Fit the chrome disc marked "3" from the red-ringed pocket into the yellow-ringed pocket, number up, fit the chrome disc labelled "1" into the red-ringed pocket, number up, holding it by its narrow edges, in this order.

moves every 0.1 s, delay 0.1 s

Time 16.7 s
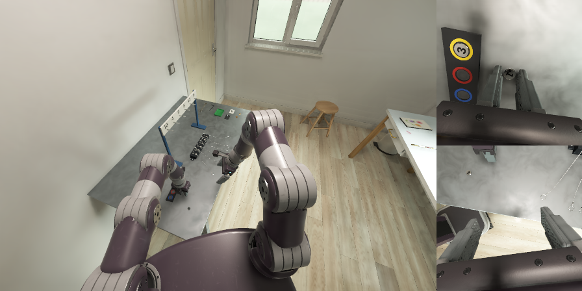C548 R504687364457590506504495600094e532572330 L449736359500600500596500474021e449615328

L500500499500500500497
hold
L500500499500500500497
hold
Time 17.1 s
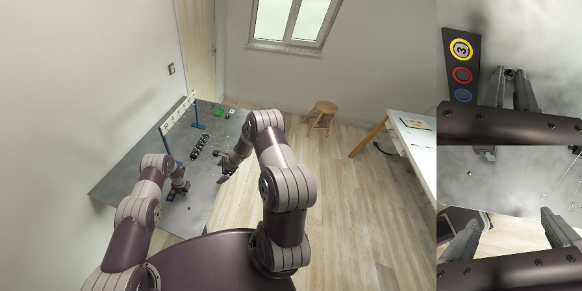C548 R504687364457590506504495600094e532572330 L449736359500600499596500474017e449616328

hold
L500500499500500499497
L499497499
L498493499
L494488500
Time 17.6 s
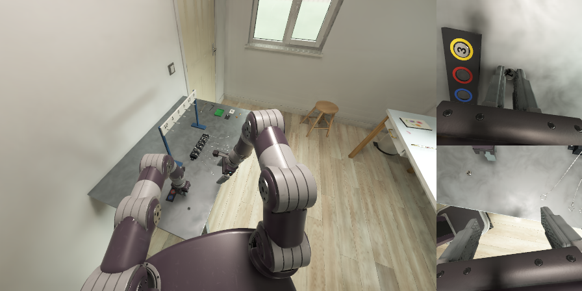C548 R504687364457590506504495600094e532572330 L449736359501600499596499474017e449615328

L488486499
L481488500
L474492500
L473497502
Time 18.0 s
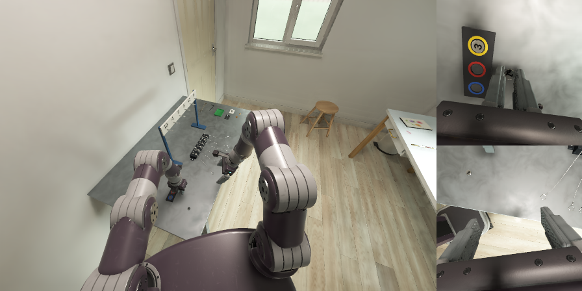C548 R504687364457590506504495600094e532572330 L444731359501600499596499474017e445611328

L477501502
L483504500
L489505500501500501500
L494505499
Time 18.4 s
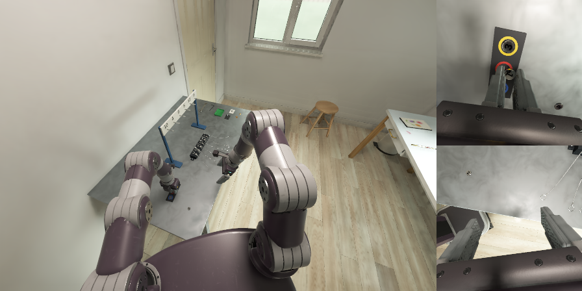C549 R504687364457590506504495600094e533572330 L434731360501600499596499474017e438612327

hold
hold
hold
L500500500
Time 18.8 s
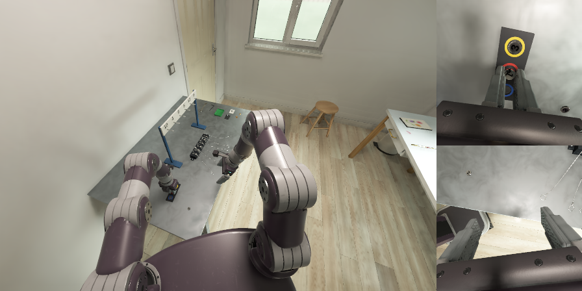C548 R504687364457590506504495600094e532572330 L432733360500600500596500474017e437613327

L500501500500500501500
L500502500
hold
L500501499
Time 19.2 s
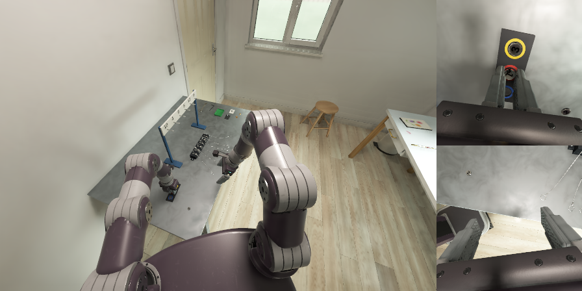C549 R504687364457590506504495600094e532572330 L432734361499600500596500474017e437614327

hold
L500500499
hold
hold
L500499499500500500506
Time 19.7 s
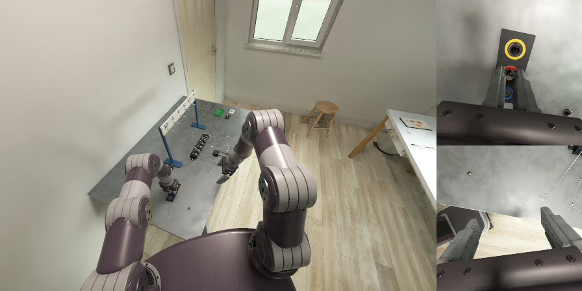C548 R504687364457590506504495600094e532572330 L432734361499600500596500473017e437615327

hold
L500498499
L500494498
L501490498
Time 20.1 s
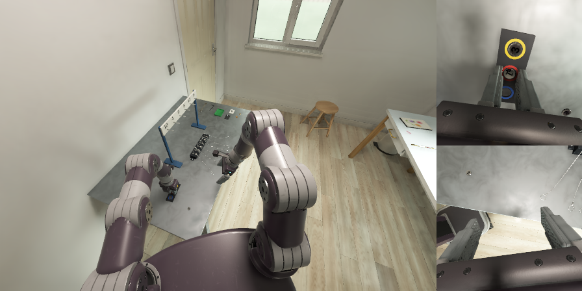C549 R504687364457590506504495600094e532572330 L432734361499600500596500473023e437615327

L500484499504500500500
L500479500510500501537
L500475498513500502500
L500471497515500502500
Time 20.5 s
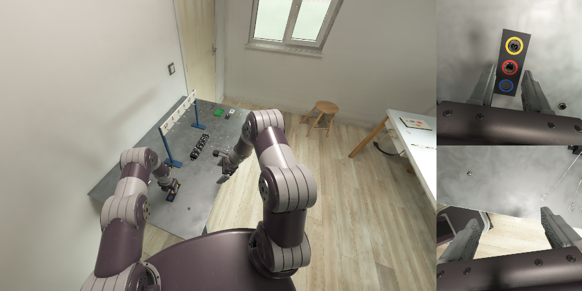C549 R504687364457590506504495600094e532572329 L433726361498600510596504474056e437606327

L500470494517500502500
L501471491517500503500
L501474489516500503500
L501477487515500502500
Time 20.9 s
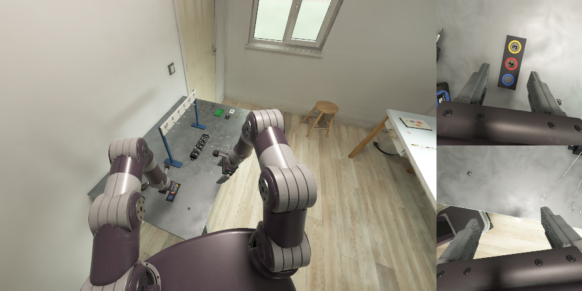C548 R504687364457590506504495600094e532572330 L433713358495594535596514476060e438592324

L501481488512500502500
L501485489510500502500
L501492493
hold
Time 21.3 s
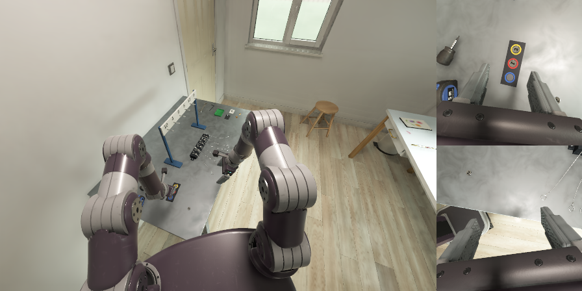C548 R504687365457590506504495600094e532572330 L433705354493586551596521479060e438586321

hold
hold
hold
hold
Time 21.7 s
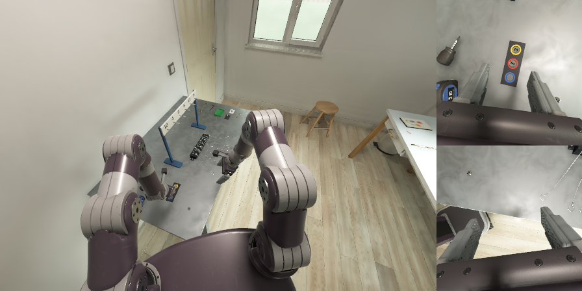C548 R504687364457590506504495600094e532572330 L433706354493586551596521479060e438586321

L500500499
hold
hold
hold
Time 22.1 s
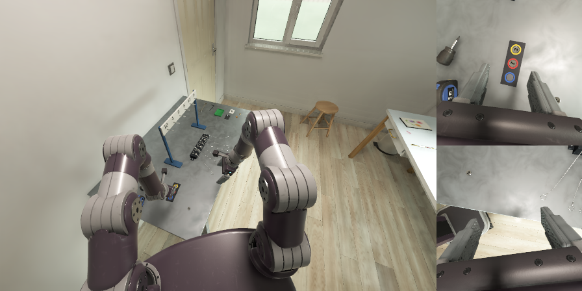C548 R504687364457590506504495600094e532572330 L433706354493586551596521479060e438586321

hold
hold
hold
hold
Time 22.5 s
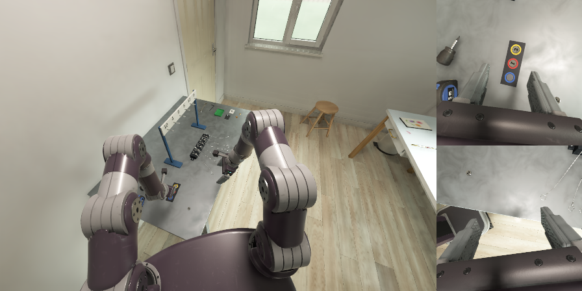C548 R504687364457590506504495600094e532572330 L433706354493586551596521479060e438586321

done
